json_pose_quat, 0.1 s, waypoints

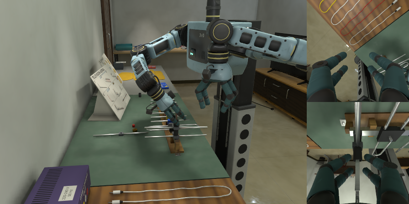R 269 119 150, -61 19 -77, -28 -96 -1, 28, tips 19 -22 131, 19 22 131, -19 19 130, -19 -19 130. L 295 409 313, -2 1 -100, 56 -83 -1, 50, tips 19 33 131, 19 -33 131, -19 -33 131, -19 33 131. Base. Camera 734 1026 579, -34 -88 -33, -93 36 -1
{"right": {"position": [0.269, 0.119, 0.150], "rotation": [0.052, -0.931, 0.133, 0.336], "gripper": 0.028, "thumb": [0.019, -0.022, 0.131], "index": [0.019, 0.022, 0.131], "middle": [-0.019, 0.019, 0.130], "ring": [-0.019, -0.019, 0.130]}, "left": {"position": [0.295, 0.409, 0.313], "rotation": [0.005, -0.956, -0.293, 0.007], "gripper": 0.050, "thumb": [0.019, 0.033, 0.131], "index": [0.019, -0.033, 0.131], "middle": [-0.019, -0.033, 0.131], "ring": [-0.019, 0.033, 0.131]}, "base": [0.000, 0.000, 0.000]}

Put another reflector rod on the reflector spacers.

{"right": {"position": [0.274, 0.117, 0.155], "rotation": [0.048, -0.930, 0.130, 0.339], "gripper": 0.049, "thumb": [0.019, -0.033, 0.131], "index": [0.019, 0.033, 0.131], "middle": [-0.019, 0.033, 0.131], "ring": [-0.019, -0.033, 0.131]}, "left": {"rotation": [0.006, -0.956, -0.292, 0.006], "gripper": 0.051, "thumb": [0.019, 0.034, 0.131], "index": [0.019, -0.034, 0.130], "middle": [-0.019, -0.032, 0.131], "ring": [-0.019, 0.032, 0.131]}}
